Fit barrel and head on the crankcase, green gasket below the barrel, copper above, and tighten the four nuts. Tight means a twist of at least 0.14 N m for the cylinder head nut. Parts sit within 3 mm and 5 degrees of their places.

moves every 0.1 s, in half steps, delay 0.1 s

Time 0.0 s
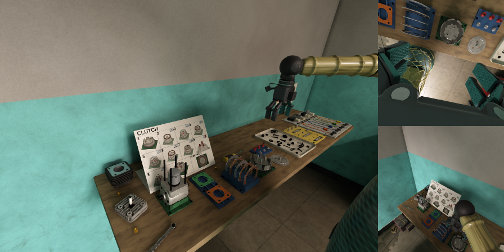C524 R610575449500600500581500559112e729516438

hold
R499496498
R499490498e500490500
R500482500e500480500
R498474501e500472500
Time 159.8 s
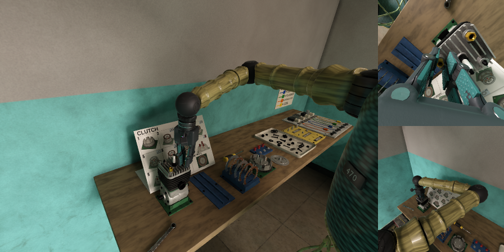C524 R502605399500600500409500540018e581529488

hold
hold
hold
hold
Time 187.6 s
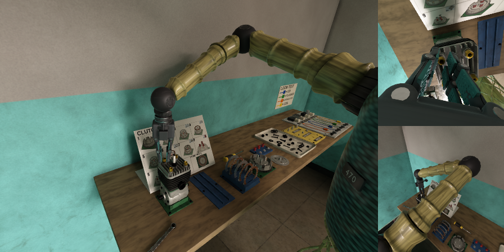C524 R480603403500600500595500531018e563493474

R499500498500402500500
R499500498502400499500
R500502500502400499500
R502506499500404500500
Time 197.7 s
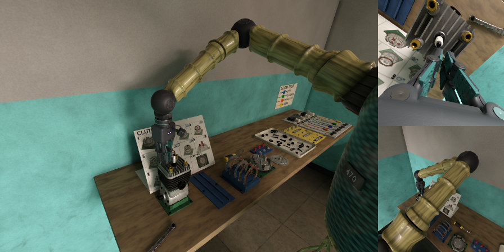C524 R481605403500600500437500422008e560487470

R498500499501602502500
R498500499501602502500
R498500499501602502500
R498500499501602502500e495486491
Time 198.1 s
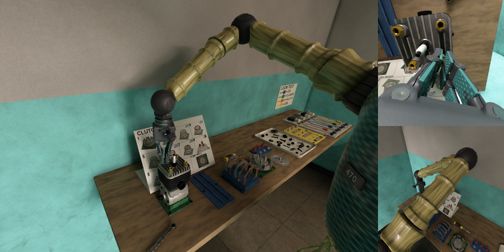C524 R481605403500600500400500497008e558481467

R498500499501588502500
R498500499501564502510
R498498499501538502500
R498498499500516500500
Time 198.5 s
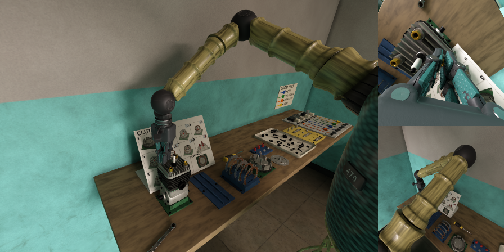C524 R480605403500600500414500551017e558479465

hold
hold
hold
hold
R501496498500458500500
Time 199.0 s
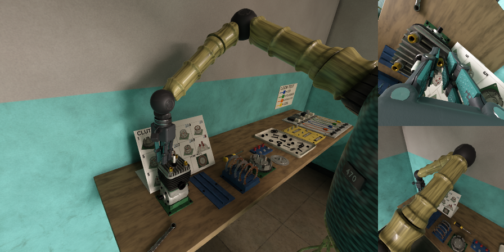C524 R480605403500600500416500554018e558479465

R501494498500416500500
R500492500500402500500
R498492501500402500500
R500494500500400500500
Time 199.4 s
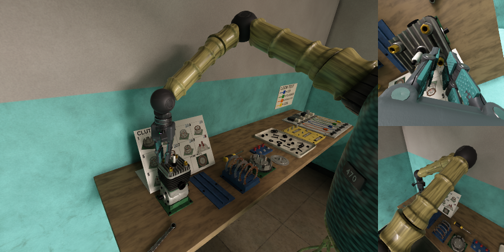C524 R480604403500600500400500507018e559481467

R501498498500400500500
R499500498500400500500e506522513
R499500498500400500500
R500498500500400500500
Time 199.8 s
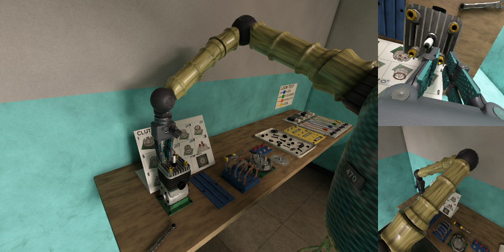C524 R480603403500600500430500428018e561486470

R500500500500400500500
R499500498501400502500
R499500498501400502500
R502500499502400499500e505516509
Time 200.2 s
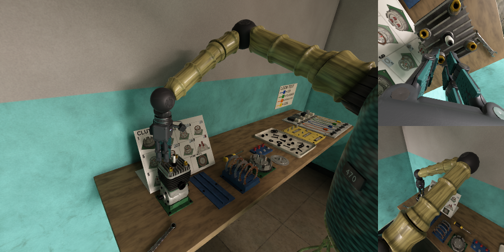C524 R480603403499600500499500400018e561489472

R500500500502400499500
R499500498500402500500
R499500498500400500500
R499498498500400500500
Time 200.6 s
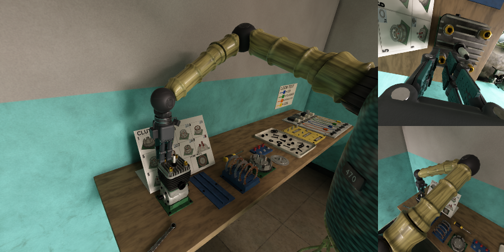C524 R480603403500600500561500421018e562491473

R500498500502400499500
R502500499502398499500e502514506
R501500498500400500500
R499500498500402500500
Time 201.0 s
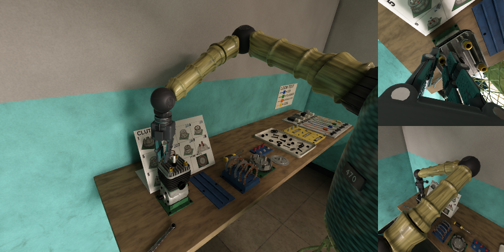C524 R480603403500600500600500496018e563494474

R500500500502402499500
R500500500502400499500
R499498498500400500500e504514505
R500502500500400500500
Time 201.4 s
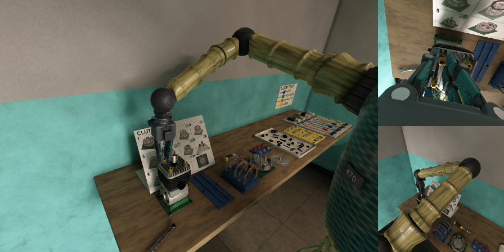C524 R480603403500600500581500559018e563495475

R500506500500400500500
R499506498502416499500
R499506498502440499482
R501506498500464500500
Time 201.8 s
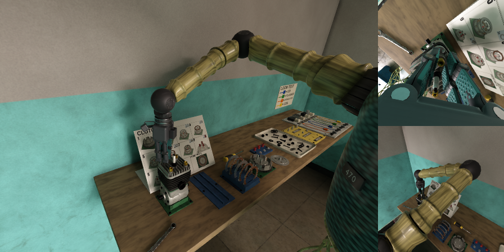C524 R480604403500600500517500599018e563498475

hold
R499500498500498500500
hold
hold
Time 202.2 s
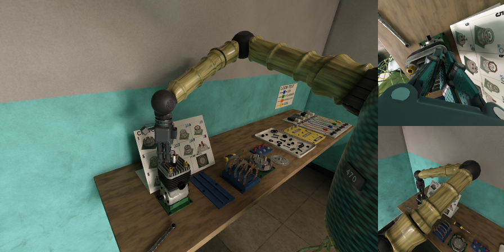C524 R481605403500600500505500600008e563498475

R498500499500542500500e501504502
R498500499498586501500
R498500499499600502500
R497500497501600502500
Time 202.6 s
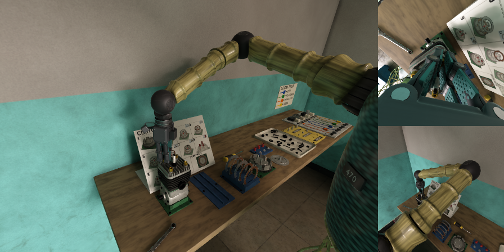C524 R481605403500600500536500593008e563498476

R497500497500602500500
R497500497500604500500
R498500499501604502500e499496498
R498500499501602502500
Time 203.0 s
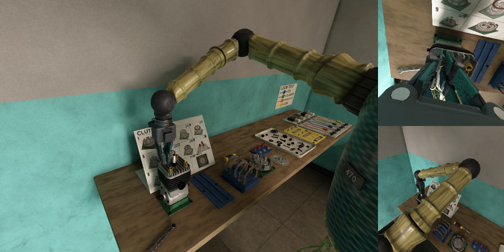C524 R481605403500600500594500533008e562496475

R498500499499600502500
R497500497499602502500
R497500497501602502500
R497500497500602500500
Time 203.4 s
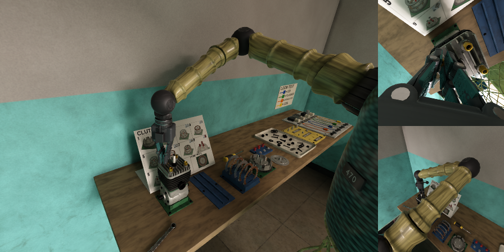C524 R481605403500600500591500459008e562494473

R497500497499602502500e499494498
R497500497499602502500
R498500499498602501500
R498500499498602501500
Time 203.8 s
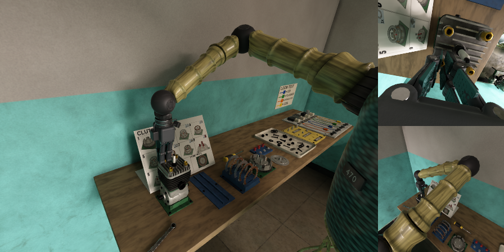C524 R481605403500600500537500407008e561491472

R497500497501602502500
R497500497501602502500e496490495
R497500497501602502500
R498500499499602502500
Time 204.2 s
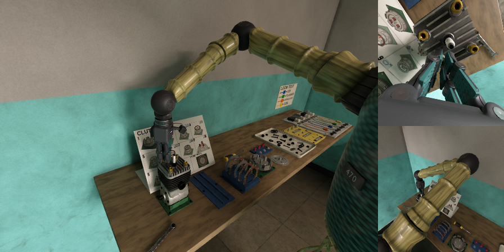C524 R481605403500600500463500407008e560489471

R498500499499602502500
R498500499500604500500
R497500497500602500500
R497500497500602500500e498488494
